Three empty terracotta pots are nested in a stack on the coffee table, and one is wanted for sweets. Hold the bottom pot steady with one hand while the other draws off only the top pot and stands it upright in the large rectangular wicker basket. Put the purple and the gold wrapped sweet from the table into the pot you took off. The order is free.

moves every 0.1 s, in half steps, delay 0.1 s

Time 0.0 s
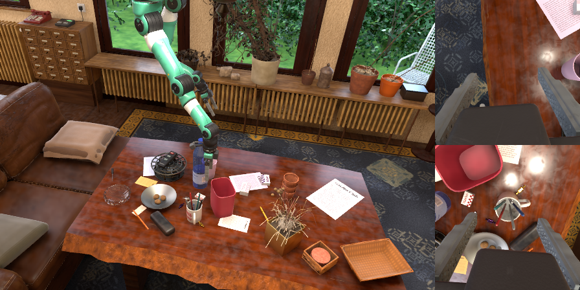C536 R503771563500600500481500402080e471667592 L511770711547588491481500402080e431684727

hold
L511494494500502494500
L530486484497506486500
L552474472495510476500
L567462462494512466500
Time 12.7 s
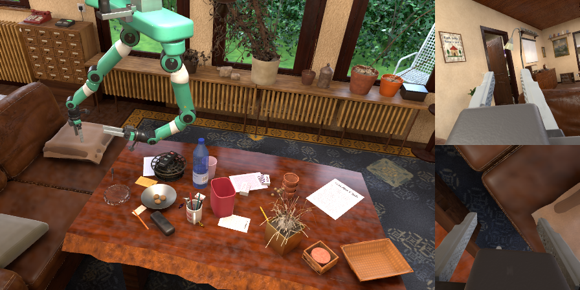C536 R300815685499600500437499577080e341708692 L370738601412463470464510593034e474727625

R497544499e511564502 L500542500e507552502
R498532501e511552502 L500530500e507538502
R500518500e509530501 L500518500e504522500
L500506500
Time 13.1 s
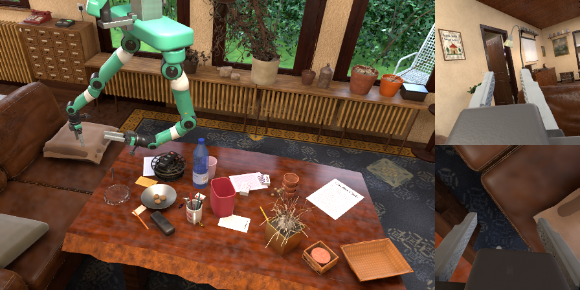C536 R299821685500600500437500577080e342717692 L370744601412463470464510593034e475734625

hold
hold
hold
hold
L493518498498500490500
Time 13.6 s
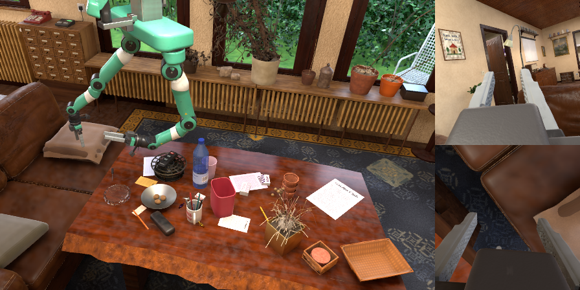C536 R299821685500600500437500577080e343717692 L370744601412463470464510593034e475734625

L485536495497498480500
L479556491496498467500
L478568487495498459500
L484578485494498455500
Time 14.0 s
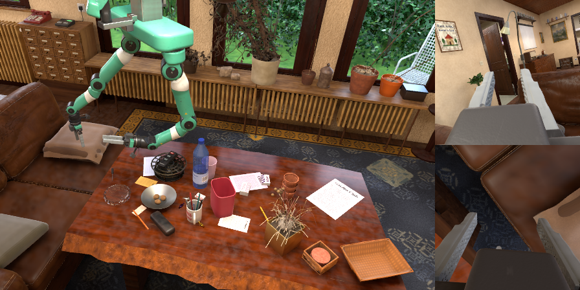C536 R299821685500600500437500577080e343717692 L368751600408474470465517592034e475734626

L491582482493496453500
L499586479495496453500
L504588475497496452500
L513588472500496453500
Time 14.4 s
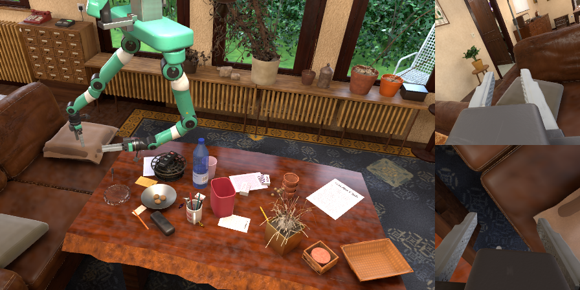C536 R299821685500600500437500577080e343717692 L366766597405500469470529591034e475734627

L520588469502494452500
L532590467503494452500
L541590466504492454500
L550588462504490454500
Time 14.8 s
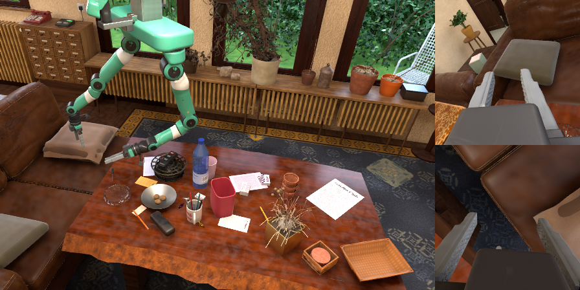C536 R299821685500600500437500577080e343717692 L370782591410527466477537590034e475734630

L557586459506490453500
L566582460509490454500
L577580461511488455500
L586578462514488457500
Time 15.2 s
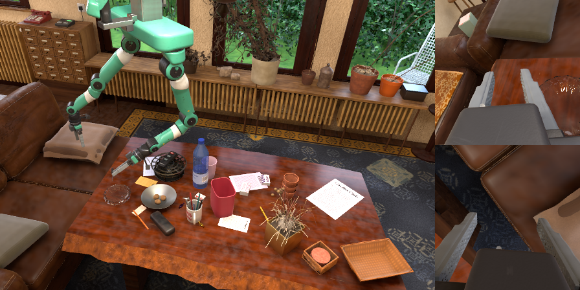C536 R299821685500600500437500577080e343717692 L380797585423552462482539590034e474734633

L595576463514486457500
L605574465516484458500
L616570468516482458500
L624566471517480460500
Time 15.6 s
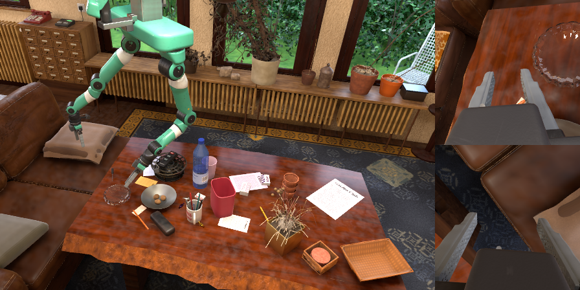C536 R299821685500600500437500577080e343717692 L400812578446576463485534593034e470734638

L630562475518478461500
L634558482521474464500
L639552489522470468500
L639548500522468473500
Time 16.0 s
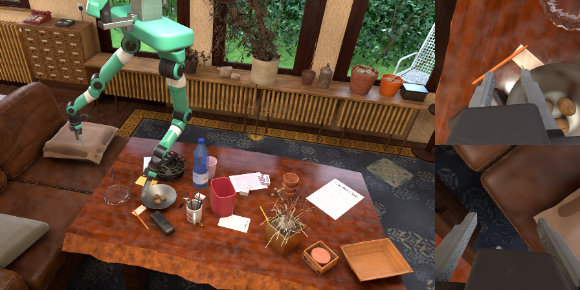C536 R299821685500600500437500577080e343717692 L423823575469589468478526594034e463734641

L638546509521464475500
L635542518520462480500
L629538525520458484500
L621534532519458487500
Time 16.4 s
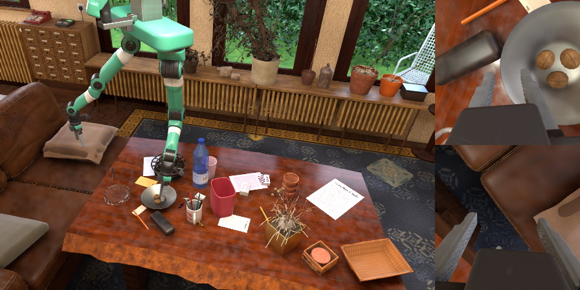C536 R299821685500600500437500577080e343717692 L447831577485596475460517590034e455735641

L608532539517458489500
L586526536512464491500
L564520529508472493500
L539512518504484494500
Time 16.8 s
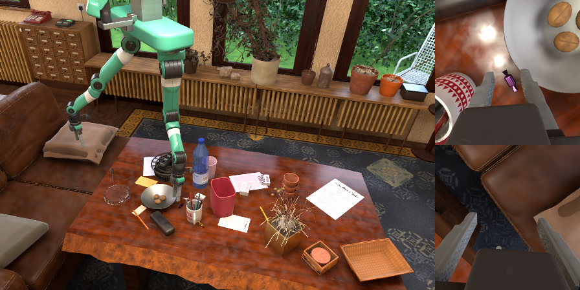C536 R299821685500600500437500577080e343717692 L463835584494598481441512580034e450735638

L520506508503492497500
hold
hold
hold
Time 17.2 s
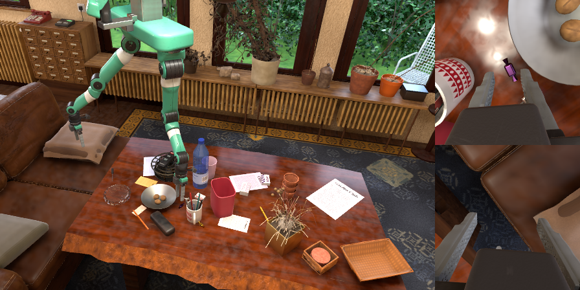C536 R299821685500600500437500577080e343717692 L465836585496598482439512578034e449735637

L505520502504498494500
L508542505507498489500
L511556507510498486500
L508556505510498486500
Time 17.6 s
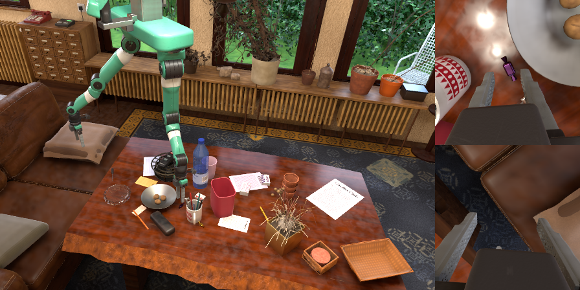C536 R300821685500600500437500577080e343717692 L466842585501599485438512578034e452736633

L507548502508498488500
L504540499507498491500
L503526497
L501514497
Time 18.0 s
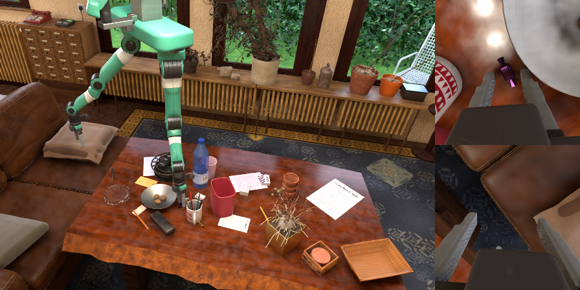C536 R299821685500600500437500577080e343717692 L467850585508599490438513578034e456737623

L500506500
hold
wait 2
L500500500500500500497
L500500500500500500496
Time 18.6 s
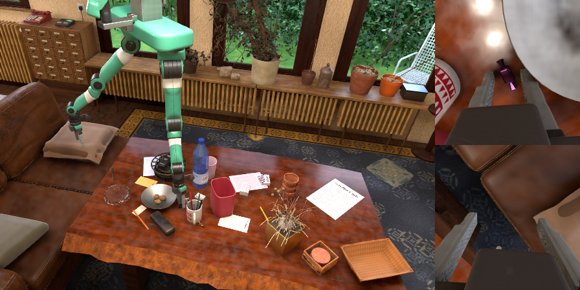C536 R299821685500600500437500577080e343717692 L467851585508599490438512578034e456737621

hold
L500500500500500500497
hold
L500500500500500500497
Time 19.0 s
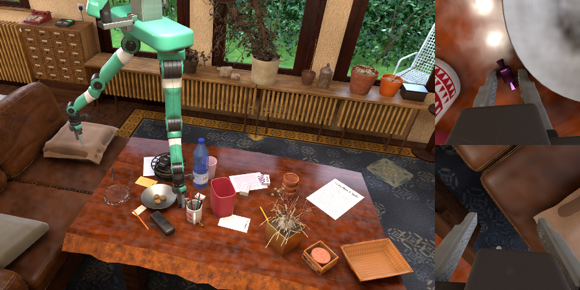C536 R299821685500600500437500577080e343717692 L467851585508599490438512578027e456737621

hold
L500500500500500500497
hold
L500500500500500500497
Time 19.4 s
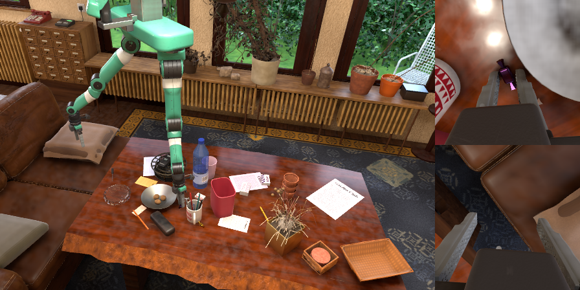C536 R299821685500600500437500577080e343717692 L467851585508599490438512578021e456737621

hold
L500500500500500500497
hold
L500500500500500500497
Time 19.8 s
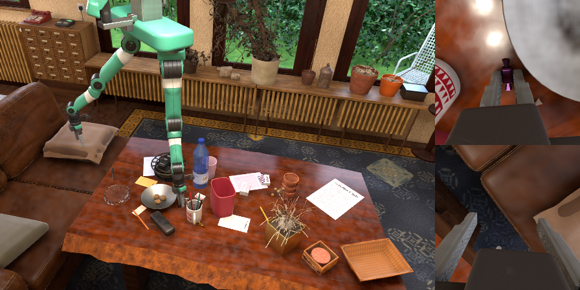C536 R299821685500600500437500577080e343717692 L467851585508599490438512578016e456737621

hold
hold
L501492502498500501500
L499476503495502504500
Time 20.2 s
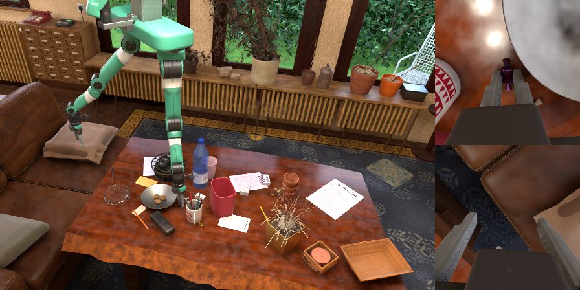C536 R299821685500600500437500577080e343717692 L467850585508599490438513578015e456737622

L496458506493502509500
L494442507492502512500
L494438507490502512500
L495442504490502512500
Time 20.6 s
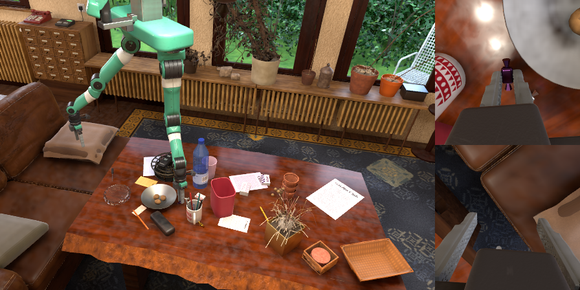C536 R299821685500600500437500577080e343717692 L466841586501599485438513578015e451736635

L496458501493502509500
hold
L500492500
L500498500498500501500
